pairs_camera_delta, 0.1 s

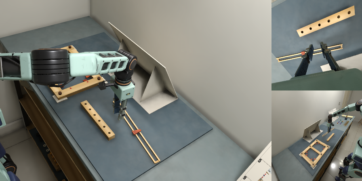R -74 95 1206, -13 73 67, -52 -63 58, 31. Base. Camera 974, 10 -73 -68

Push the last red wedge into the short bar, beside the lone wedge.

position x=+44 y=+26 z=-20 rotation rx=+0.3 ry=+1.4 rz=-0.1
